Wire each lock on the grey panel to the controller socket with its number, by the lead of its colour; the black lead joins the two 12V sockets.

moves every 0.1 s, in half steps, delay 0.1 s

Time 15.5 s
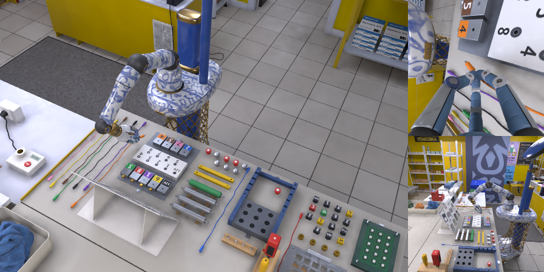C547 R435875593550575544444567451000t500495648i506504649m494504649e441775614

hold
R502500505
R514496520
R527494541
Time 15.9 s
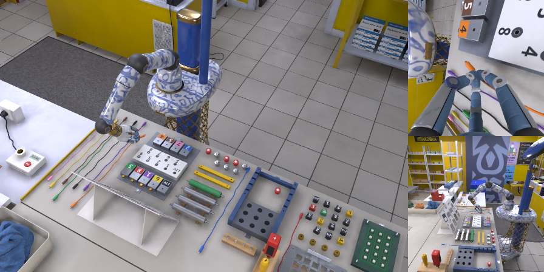C547 R435875593550574544444567451000t500495648i506504649m494504649e441775614

R544490564
R553488579
R559486585
R558488587
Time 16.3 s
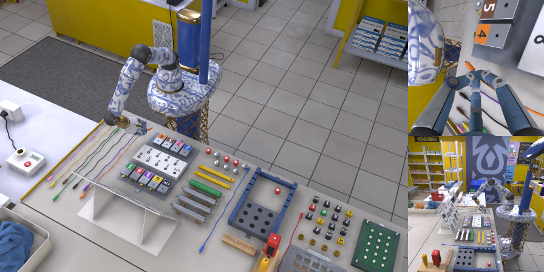C547 R444873607550575544444567451000t500495648i506504649m494504649e445766619

R550490575
R541488559499502502500
R531472525488510515500
R526458495478518530500
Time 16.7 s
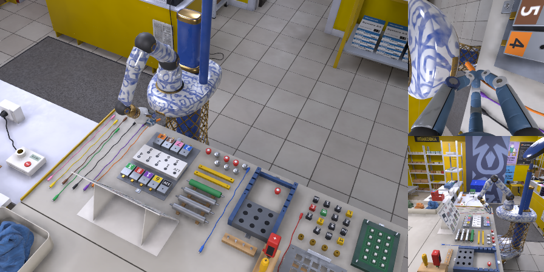C547 R455870621548578540440562450000t500495648i506504649m494504649e452752630

R529454470471524540500
R536458452467526545500
R535464443468526548500
R533468442472526549500
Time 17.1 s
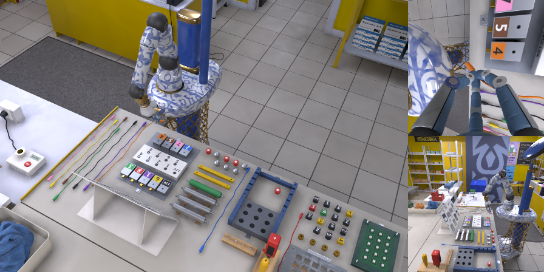C547 R460863613529594517419533452000t500495648i506504649m494504649e463741645

R531472443474528550500
R529474449475528553500
R525478458479528554500
R522482466481530555500
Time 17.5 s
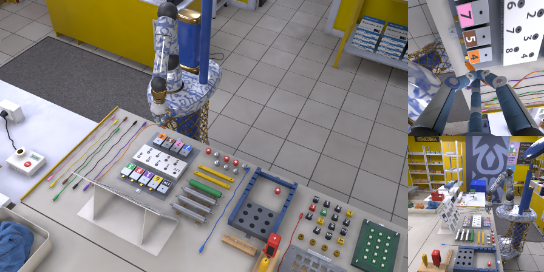C547 R466857601488599496406488469000t500495648i506504649m494504649e476735659

R518490475484530558500
R514498482486530559500
R506512485489528556500
R499528487491524550500
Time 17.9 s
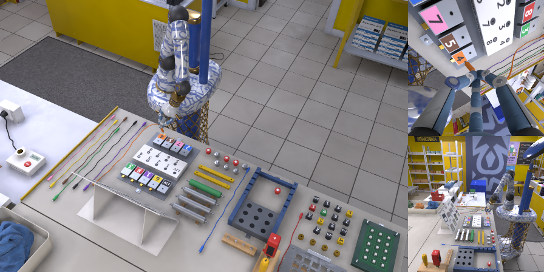C547 R468856596454588492413453488000t500495648i506504649m494504649e486737655

R490540487494516536500e589554442
R485542488496510520500
R486526492499506508500
R493510495
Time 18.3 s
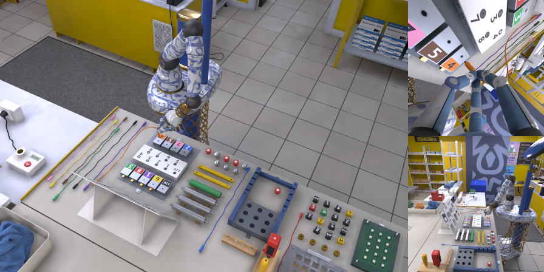C547 R465863594434575496425434499000t500495648i506504649m494504649e504749641

hold
hold
hold
hold
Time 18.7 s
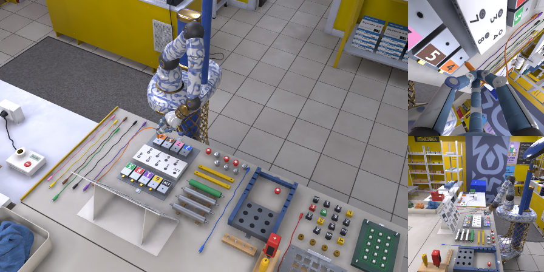C547 R465864594434575496425434499000t500495648i506504649m494504649e504749641

R501506503
R502514501
R502516501
R502514501
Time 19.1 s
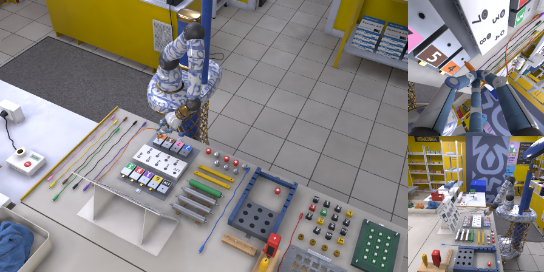C547 R465866594434575496425434499000t500495648i506504649m494504649e505750640

hold
R500504500
hold
hold
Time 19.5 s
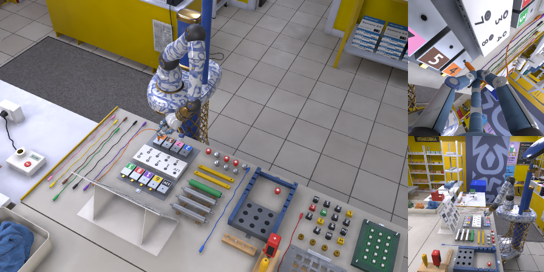C547 R465867594434575496425434499000t500495648i506504649m494504649e506751639

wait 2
R499500502
R499502502
R497502501
R497502501
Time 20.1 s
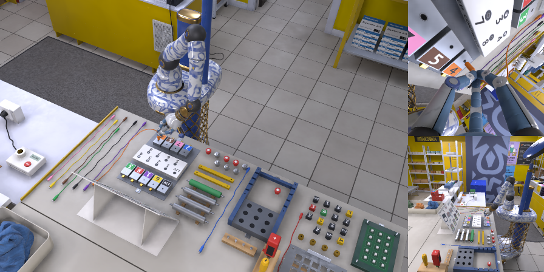C547 R465867594434575496425434499000t500495648i506504649m494504649e506751639

hold
R499502502
hold
hold
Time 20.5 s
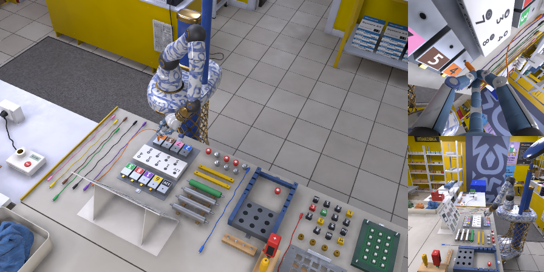C547 R465868594434575496425434499000t500495648i506504649m494504649e506751639

R500500500
R499502502
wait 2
R498500499
R498502499
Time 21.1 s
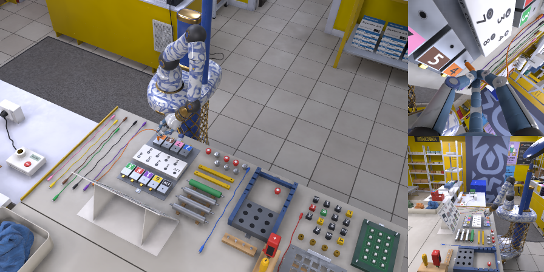C547 R465868594434575496425434499000t500495648i506504649m494504649e506751639

hold
R500502500
hold
R500504500
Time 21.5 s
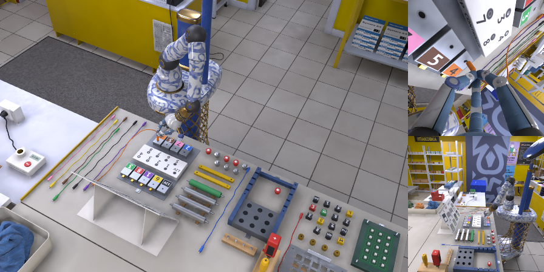C547 R464869594434575496425434499000t500496648i506504649m494504649e507752639

hold
R500500500
R500498500
hold
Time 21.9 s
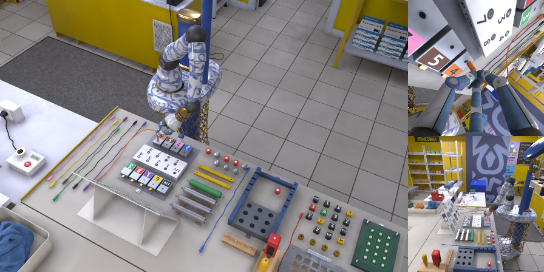C547 R465869594434575496425434499000t500496648i506504649m494504649e507752639

hold
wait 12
R500498500
R500496500497498501500
R501492498
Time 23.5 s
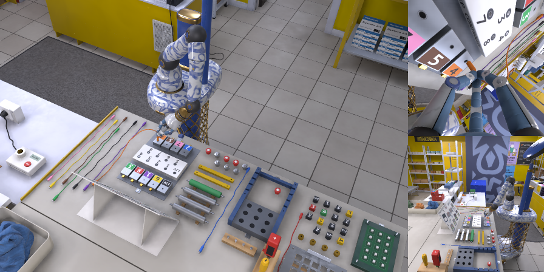C547 R465868594434575496425434499000t500496648i506504649m494504649e507751639

R503490497
hold
hold
R500500500
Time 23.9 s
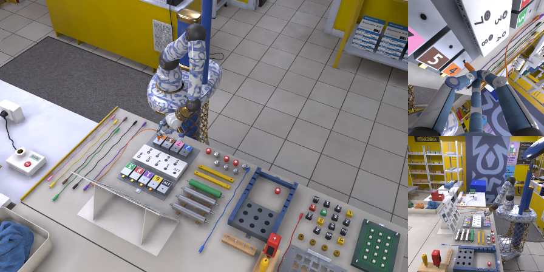C547 R465867594434575495425434499000t500496648i506504649m494504649e506751640

hold
hold
R498502499498500499500
R497504501494500500500
hold
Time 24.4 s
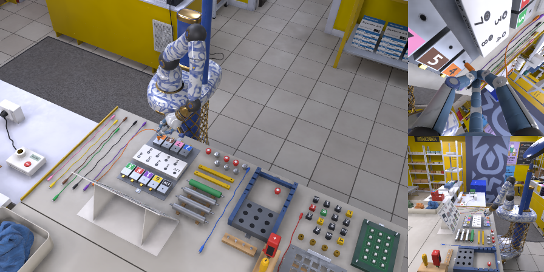C547 R465868594434575493425434500000t500496648i506504649m494504649e507751640

R499502502
hold
R497502501
hold
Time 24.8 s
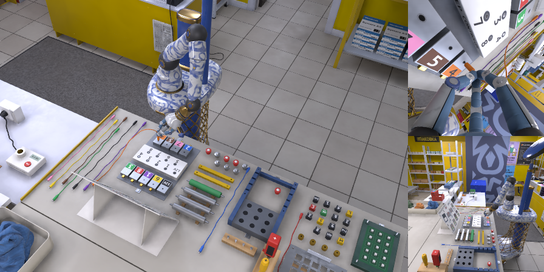C547 R465868594434575493425434501000t500496648i506504649m494504649e507751640

hold
R500502500
hold
hold
R499500502
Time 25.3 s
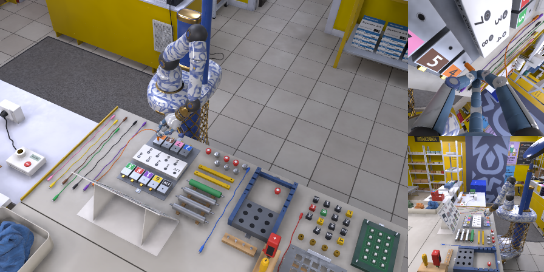C547 R464868594434575493425434501000t500496648i506504649m494504649e508751640

hold
R497502501
hold
R500502500
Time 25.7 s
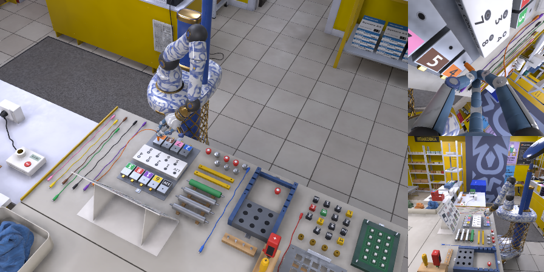C547 R464869594434575493425434501000t500496648i506504649m494504649e508751640

hold
R500504500
R500504500
R500500500
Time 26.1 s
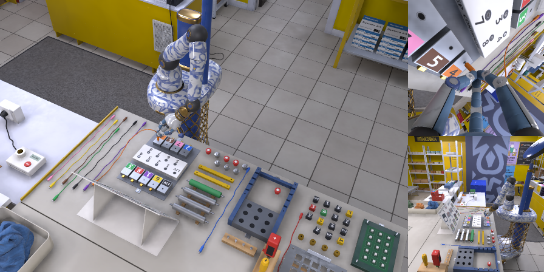C547 R464869594434575493425434501000t500496648i506505649m494504649e508752640

Rt500512493i483489489m516490489
Rt500513492i482488488m517490488
Rt500514492m518489488
hold
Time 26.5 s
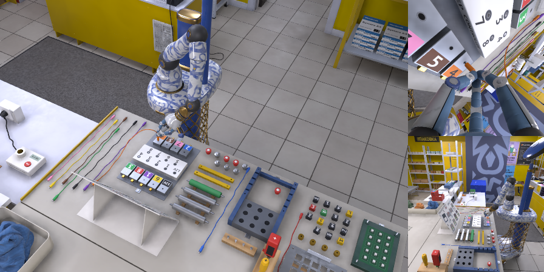C547 R464869594434575493425434501000t500496648i506505649m494504649e508752640

hold
hold
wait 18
R499502502
R499504502
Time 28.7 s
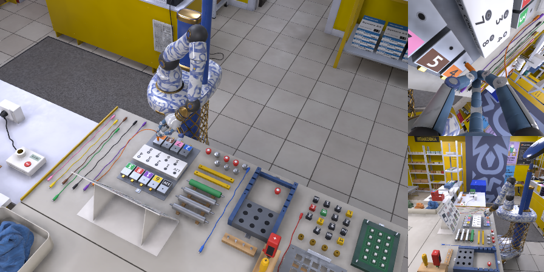C547 R464869594434575493425434501000t500496648i506505649m494504649e508752640

R499508502
R500510500
R500512500
R500512500t500511495i486489491m514490491
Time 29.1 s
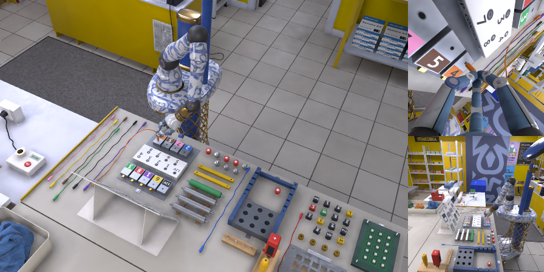C547 R464870595434575493425434501000t500496648i506506649m494505649e509752639

Rt500508496i489491493m511492493
R500500500m511491493
hold
R498500499
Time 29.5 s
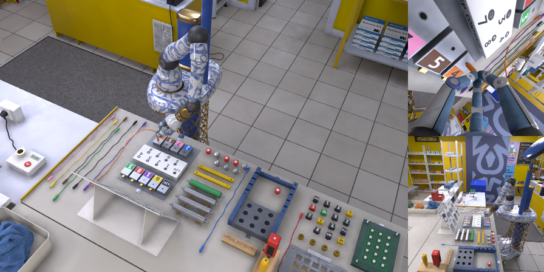C547 R464870595434575493425434501000t500496648i506506649m494506649e509753639

hold
hold
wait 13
R500500500
R498498499501500498500t500505496i492493494m508493494
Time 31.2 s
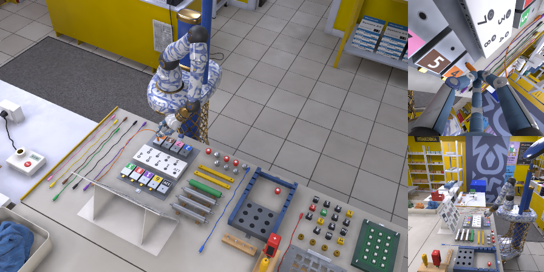C547 R464870595434575493425434501000t500496648i506506649m494506649e509752639

R496496499500500494500t500498498i498496496m502497496
R492494499501500487500t500494499i503500498m497500498
R492496499502500477500t500494499i504501498m496501498
R491498501503498471500t500496500
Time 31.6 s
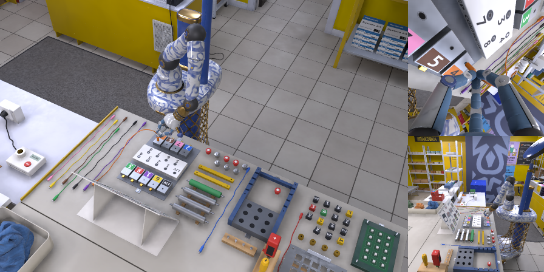C547 R463870594441580493419441500003t500490647i508505647m492505647e503749640

R492500499504498467500i502501500
R494500500505498465500
R494504500505498465500
R494506500505500465500
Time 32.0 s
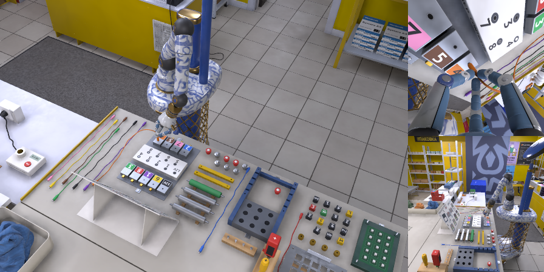C547 R463870594459591495409459498007t500488647i510506646m490506646e492745641

R492506499505500465500
R492506499505500465500
R492508499505500465500m501500500
R494510500504500467500
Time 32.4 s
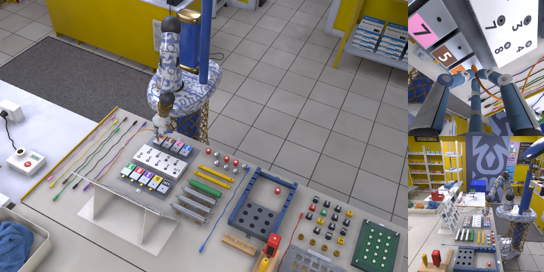C547 R462872594485599499401485497008t500488647i510506647m489506646e475742640

R496506499502500479500
Rm501500500
hold
R500502500
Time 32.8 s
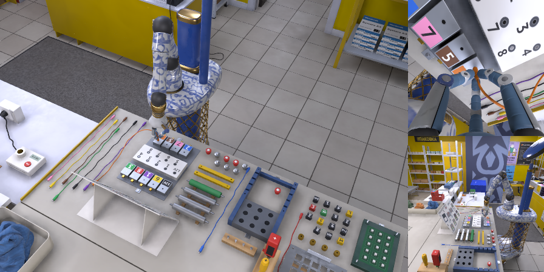C547 R462873594494600499400494497008t500488647i510506647m490506646e469742640

Ri499500500
Rt500503500
R504502501t500506500m499500500
R506502500
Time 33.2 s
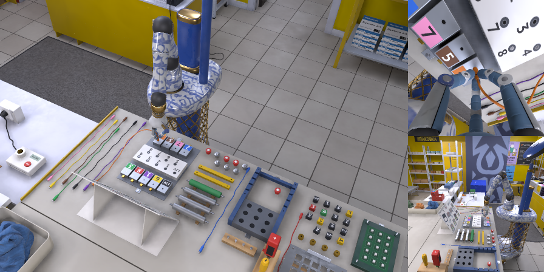C547 R462873594494600500400494497007t500490647i510506647m490506647e469742640

R506504500t500505497i492495496m508495496
R502508501m510494495
R500512500
R500516500m508497496
